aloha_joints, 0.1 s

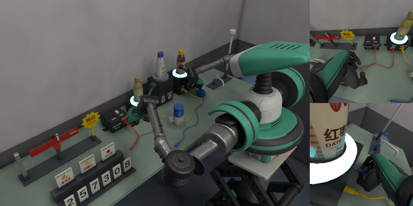R joints 107 29 -124 79 -111 84 -30, 615 -264 27, 26 0 -96, -1 -100 0, 2, tips 18 34 106, 19 57 107, 7 45 63, -10 42 56, -22 42 51. L joints 86 98 -68 128 80 -66 72, 443 328 193, 6 -40 -91, -87 -47 16, 14, tips 17 -26 106, 17 -68 108, 7 -44 74, -10 -40 66, -22 -40 59. Torso joints 231. Base. Camera -330 953 1012, 60 -55 -58, -68 -73 -1
[1.493, 1.705, -1.189, 2.242, 1.404, -1.149, 1.257, 0.15, 0.017, -0.026, 0.106, 0.017, -0.068, 0.108, 0.007, -0.044, 0.074, -0.010, -0.040, 0.066, -0.022, -0.040, 0.059, 1.865, 0.511, -2.158, 1.373, -1.934, 1.465, -0.525, 0.02, 0.018, 0.034, 0.106, 0.019, 0.057, 0.107, 0.007, 0.045, 0.063, -0.010, 0.042, 0.056, -0.022, 0.042, 0.051, 0.231, 0.000, 0.000, 0.000]

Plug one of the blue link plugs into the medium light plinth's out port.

[1.493, 1.705, -1.189, 2.243, 1.404, -1.149, 1.257, 0.15, 0.017, -0.026, 0.106, 0.017, -0.068, 0.107, 0.007, -0.044, 0.074, -0.010, -0.041, 0.066, -0.021, -0.040, 0.058, 1.857, 0.498, -2.154, 1.344, -1.932, 1.459, -0.538, 0.00, 0.018, 0.041, 0.102, 0.020, 0.050, 0.104, 0.007, 0.044, 0.062, -0.011, 0.042, 0.056, -0.021, 0.041, 0.052, 0.231, 0.000, 0.000, 0.000]
